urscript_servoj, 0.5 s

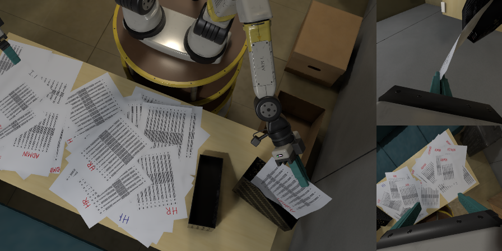R joints 9 11 -15 76 -5 89 -3, 510 -390 483, 0 0 -100, -36 -93 0, 110. L joints 1 6 -38 115 -108 18 -29, 527 614 423, 48 72 -49, -83 21 -51, 2. Camera 874 358 1604, -30 -10 -95, -39 92 2
servoj([0.1611, 0.1949, -0.2702, 1.3343, -0.0918, 1.5471, -0.0604]) # right
rq_move(0) # right
servoj([0.0234, 0.1091, -0.6548, 2.0016, -1.8828, 0.3094, -0.5102]) # left
rq_move(251) # left

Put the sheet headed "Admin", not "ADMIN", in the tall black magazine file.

servoj([0.0023, 0.3211, -0.6527, 2.0605, -2.1202, 0.4371, -0.3340]) # left
rq_move(254) # left
